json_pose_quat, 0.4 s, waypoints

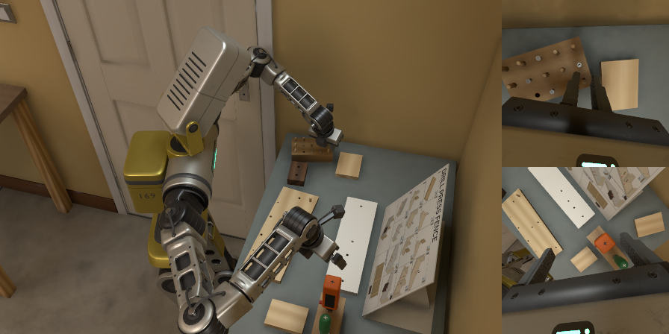R 395 -244 322, 30 30 -91, 71 -71 0, 110. L 462 383 71, 19 32 -93, 86 -51 0, 19. Base. Camera 302 -1019 1445, -6 69 -73, 100 4 -5
{"right": {"position": [0.395, -0.244, 0.322], "rotation": [0.083, -0.902, -0.374, -0.200], "gripper": 0.110}, "left": {"position": [0.462, 0.383, 0.071], "rotation": [0.095, -0.854, -0.485, -0.167], "gripper": 0.019}, "base": [0.000, 0.000, 0.000]}

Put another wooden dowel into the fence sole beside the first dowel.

{"left": {"position": [0.462, 0.383, 0.057], "rotation": [0.094, -0.854, -0.484, -0.167]}}
